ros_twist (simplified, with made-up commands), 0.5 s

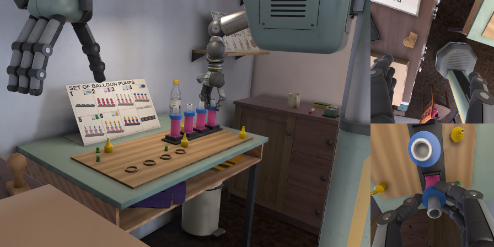R 448 -534 112, -1 0 -100, 96 -28 -1, 37, tips 0 -25 145, 23 14 145, 0 29 147, -23 20 146. L 333 353 323, 0 0 -100, 0 -100 0, 126, tips 0 76 145, 23 -74 147, 0 -74 147, -23 -74 147. Base. Camera -74 724 398, 44 -86 -26, -88 -47 5

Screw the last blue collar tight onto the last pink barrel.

right_twist: {linear: {x: 0.005, y: 0.010, z: 0.048}, angular: {x: 0.00, y: 0.00, z: 0.01}}
right_gripper: {position: 0.052}
right_thumb: {thumb_x: 0.000, thumb_y: -0.022, thumb_z: 0.001}
right_index: {index_x: 0.000, index_y: 0.030, index_z: 0.004}
right_middle: {middle_x: 0.000, middle_y: 0.022, middle_z: 0.001}
right_ring: {ring_x: 0.000, ring_y: 0.027, ring_z: 0.002}
left_twist: {linear: {x: 0.000, y: 0.000, z: 0.000}, angular: {x: 0.00, y: 0.00, z: 0.00}}
left_gripper: {position: 0.126}
left_thumb: {thumb_x: 0.000, thumb_y: 0.000, thumb_z: 0.000}
left_index: {index_x: 0.000, index_y: 0.000, index_z: 0.000}
left_middle: {middle_x: 0.000, middle_y: 0.000, middle_z: 0.000}
left_ring: {ring_x: 0.000, ring_y: 0.000, ring_z: 0.000}
cmd_vel: {linear: {x: 0.000, y: 0.000}, angular: {z: 0.000}}
